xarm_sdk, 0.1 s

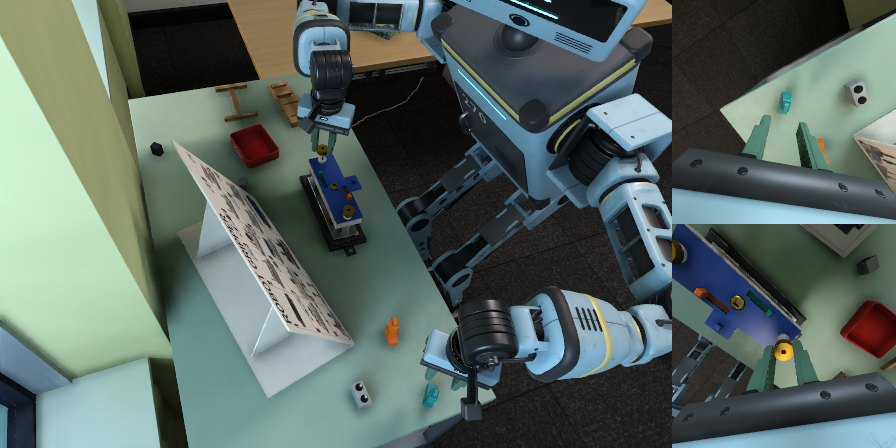R 493 -100 128, 0 -1 -100, 76 -65 1, 24. L 519 443 93, 0 -1 -100, 69 -73 1, 36. Base. Camera 857 549 874, -32 -49 -81, -89 44 9
right.set_servo_cartesian([492.8, -100.3, 127.6, 179.7, 0.5, 49.6])
right.set_gripper_position(186)
left.set_servo_cartesian([519.3, 443.5, 92.8, 179.6, 0.1, 43.5])
left.set_gripper_position(277)
base.move(0.0, 0.0, 0.0)

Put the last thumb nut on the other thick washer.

right.set_servo_cartesian([493.0, -99.7, 125.2, 179.6, 0.5, 52.3])
right.set_gripper_position(111)
left.set_servo_cartesian([519.3, 443.3, 92.8, 179.6, 0.1, 43.5])
base.move(0.1, 0.1, 0.0)
